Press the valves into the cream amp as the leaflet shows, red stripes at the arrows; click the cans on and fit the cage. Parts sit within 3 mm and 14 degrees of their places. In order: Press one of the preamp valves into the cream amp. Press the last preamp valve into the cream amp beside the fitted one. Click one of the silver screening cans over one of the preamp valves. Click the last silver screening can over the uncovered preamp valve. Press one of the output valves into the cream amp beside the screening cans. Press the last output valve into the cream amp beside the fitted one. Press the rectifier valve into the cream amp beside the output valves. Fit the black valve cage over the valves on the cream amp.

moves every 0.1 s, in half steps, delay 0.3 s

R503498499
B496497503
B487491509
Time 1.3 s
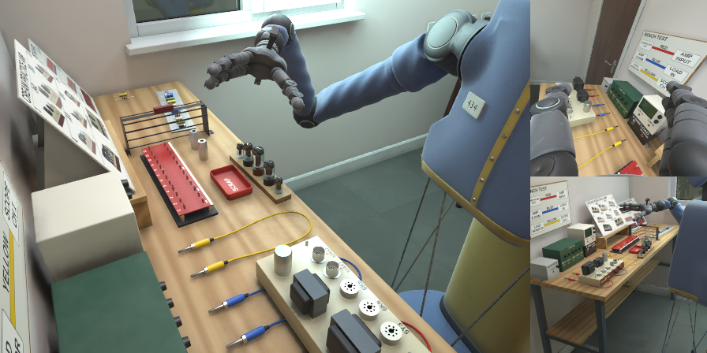C535 R492577438490507401405470508152t500408677i515590678m485590678e536656580

B475483517
B464475524
R508494502 B457470529
B455468531
B458470529
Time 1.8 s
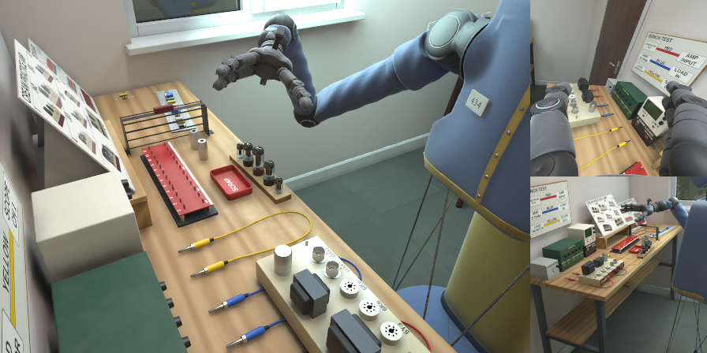C535 R498577439493507400405470504152t500408677i515590678m485590678e538656582

B464474525
B473480519
B484489511
hold
hold
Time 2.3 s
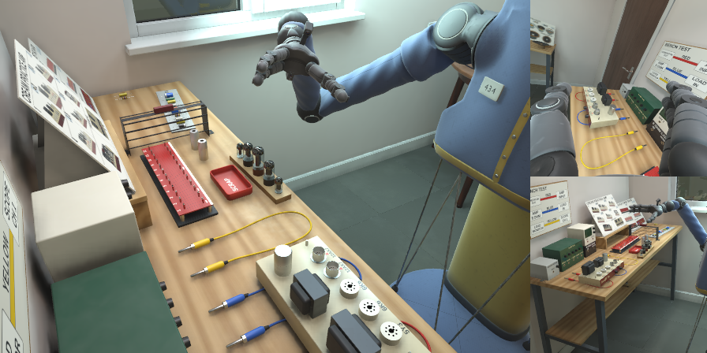C535 R516577445504506400405470494152t500408677i515590678m485590678e540656591

hold
hold
hold
hold
hold
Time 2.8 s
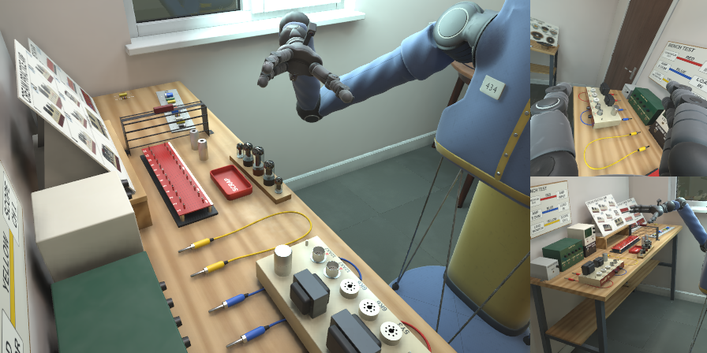C535 R518577444505507400405470493152t500408677i515590678m485590678e540656592

hold
hold
hold
R500504504506494514500t500508500i500492500m500492500
R494512511509490530500t500512500i500488500m500488500
R491514513511488535500t500511500i500489500m500489500
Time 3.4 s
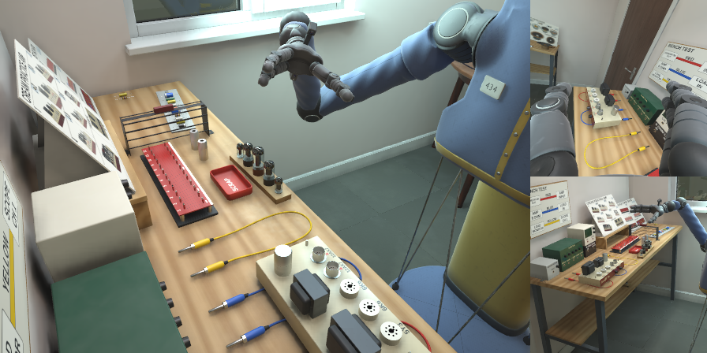C535 R518577445505507400405470493152t500408677i515590678m485590678e540656592

R492514511511488535500t500509499i500490499m500490499
R492512511511488535500t500507499i500489499m500489499
R492512511512488533500t500506500i500489500m500489500
R493510512512488533500t500506500i500488500m500488500
R494514511512490533500t500507500i500488500m500488500
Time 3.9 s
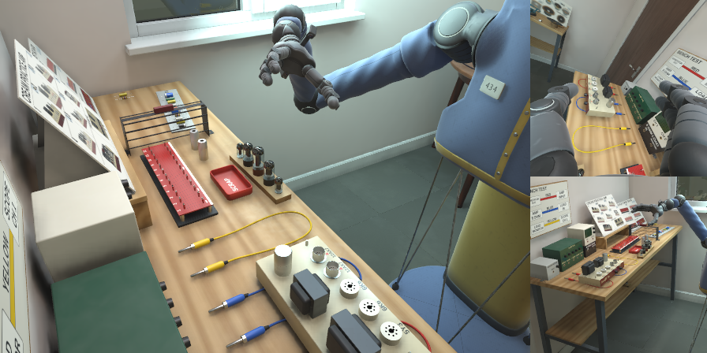C535 R516581448510516402416449483133t500421677i515577678m485577678e537649597

R494512511511488535500t500508500i500488500m500488500
R493512510513488534500t500508500i500488500m500488500
R492512511513488534500t500508500i500488500m500488500
R494512511512488533500t500509500i500488500m500488500e493446530
R494512511512490533500t500509500i500488500m500488500e498434542
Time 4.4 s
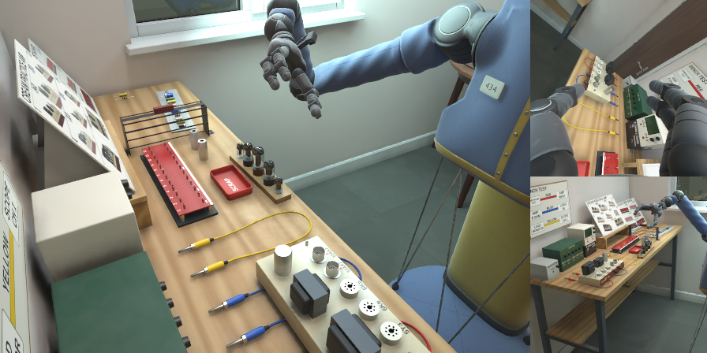C535 R514585451514529405439427469105t500432677i515559678m485559678e533637602

R493512512513490534500t500510500i500488500m500488500e495440534
R494512511512488533500t500510500i500488500m500488500e496448525
R495512509512488533500t500511500i500488500m500488500e499438531
R494510511513488534500t500512500i500488500m500488500e498440529
R496510512513488534500t500512500i500495500m500495500e498442524
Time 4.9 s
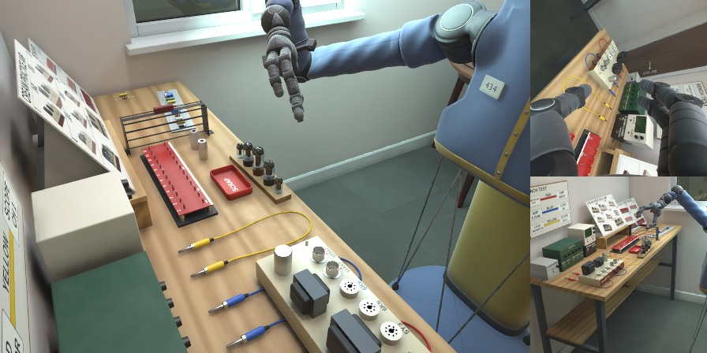C535 R511590454512543410466417456078t500443677i515543678m485543678e530622609

R494512511513488534500t500512500i500495500m500495500e499444522
R494512511514488533500t500512500i500498500m500498500e497452514
R494512511514488533500t500503499i500497499m500497499e501452519
R494512511514490533500t500512496i500489497m500489497e502452517
R496512512514490533500t500502500i500499500m500499500e504448518
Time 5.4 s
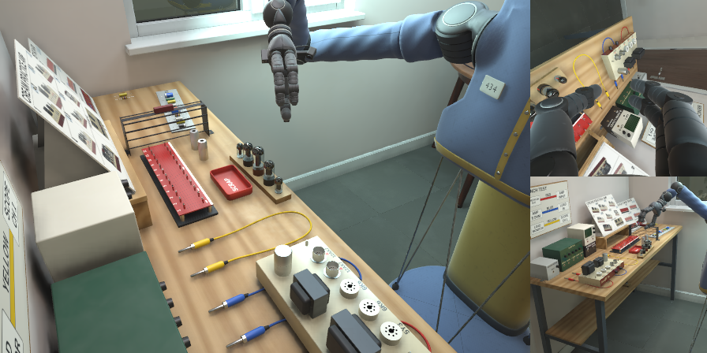C535 R508595458505557418502418443045t500462677i515529678m485529678e528606614

R494512511516488534500t500513497i500493498m500493498e501454512
R494512511517488532500t500499502i500505502m500505502e500456509
R495514509517488532500t500499501i500504501m500504501e502448513
R494514511517488532500t500496502e501452507
R496512512517490532500e499460502
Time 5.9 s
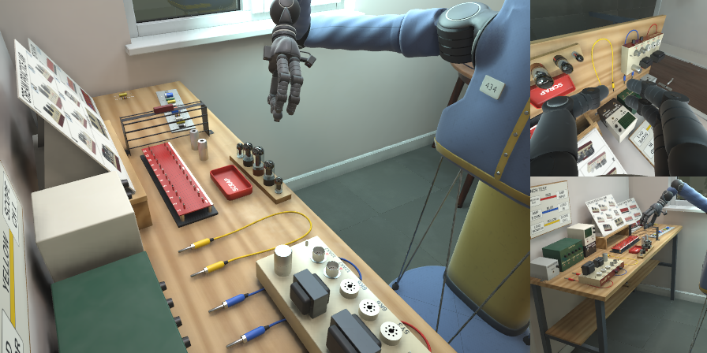C535 R505599462494568427533432435027t500473675i515522677m485522677e527593617

R496512512520490531500e499456502
R494514511520490531500e502452505
R494516511520488531500
R496516512522488530500
R494512511521490529500
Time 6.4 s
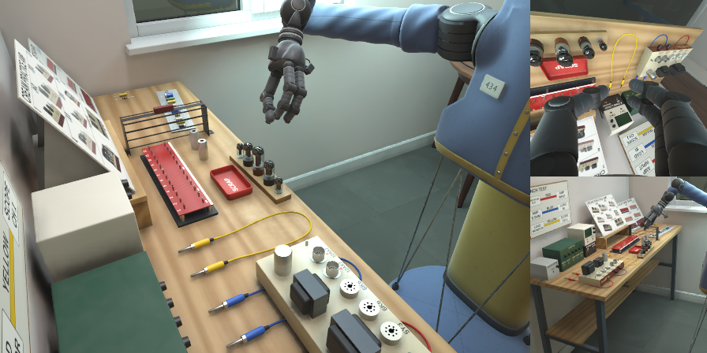C535 R503604465480575437557457430032t500472676i515526678m485526678e526580617

R495514509522490530500
R494514511523492528500
R495516509524492527500
R495518509526490528500e516358508
R494516511526490528500e519348503
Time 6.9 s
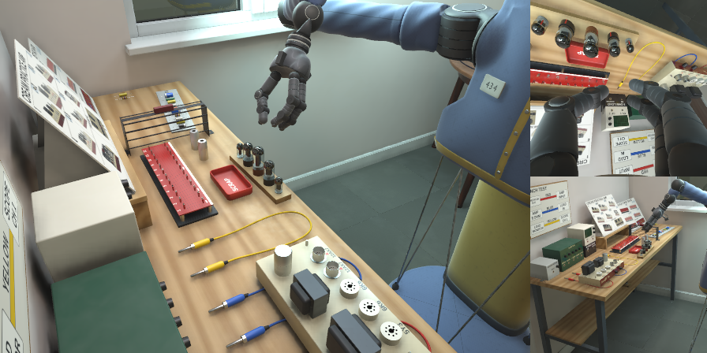C535 R500609469464579450573490432032t500472676i515526678m485526678e522575612

R492516519532490533500e510354490
R488522523539488537500e501358469
R486526526543488539500e495364450
R485526528544490537500e489376435
R490516522531494526500e493412449
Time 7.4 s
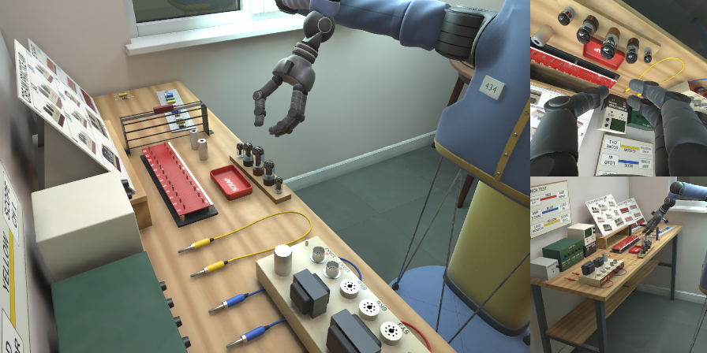C535 R498613470452578460577515438032t500472676i515526678m485526678e520559607

R497504510
R504500502504500502500
hold
R502498501501500498500
R494494508505494496500e520502535
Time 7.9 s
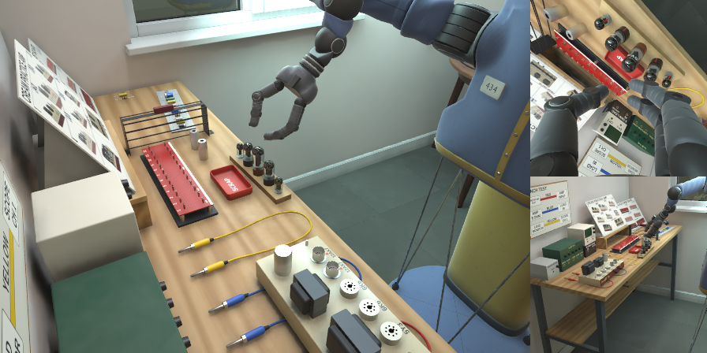C535 R495618475438574475574546450032t500472676i515526678m485526678e518537596

R484494521509488491500e537498558
R477498531514482487500e544500571
R473504533516476483500e542508566
R472506531516474483500e533518554
R476508528516474483500e522522539
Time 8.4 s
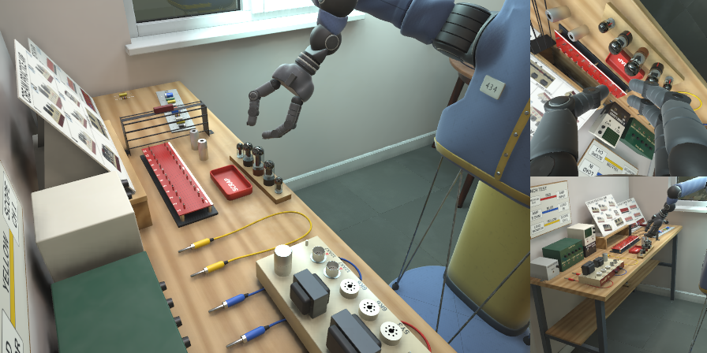C535 R493618478441577476577545455032t500472676i515526678m485526678e521536601

R478508524518474483500e510518524
R481508524518474483500e505510512
R482508522517474484500e501504503
R482508522517474484500e499486493
R482512522518476483500e497474485
